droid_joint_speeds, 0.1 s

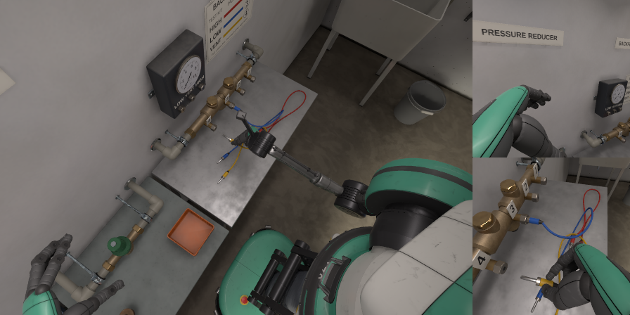R joints 1 13 -5 112 -11 -89 114, 469 -284 131, 53 27 -80, -4 -94 -34, 0, tips 15 37 124, 16 58 125, 7 45 62, -10 43 56, -22 42 51. L joints 14 54 13 121 89 -59 26, 458 224 488, 21 -73 -65, -91 9 -40, 96, tips 15 12 123, 21 -106 124, 4 -106 125, -13 -107 122, -28 -104 102. Torso joints 408. Base. Camera 273 119 990, 17 -37 -91, -83 -55 7

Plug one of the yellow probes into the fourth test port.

[0.02, 0.00, -0.01, -0.01, 0.00, -0.01, 0.00, 1.00, 0.000, 0.000, 0.000, 0.000, 0.000, 0.000, 0.000, 0.000, 0.000, 0.000, 0.000, 0.000, 0.000, 0.000, 0.000, 0.00, 0.00, 0.00, 0.00, 0.00, 0.00, 0.00, 0.00, 0.000, 0.000, 0.000, 0.000, 0.000, 0.000, 0.000, 0.000, 0.000, 0.000, 0.000, 0.000, 0.000, 0.000, 0.000, 0.001, 0.000, 0.000, 0.00]
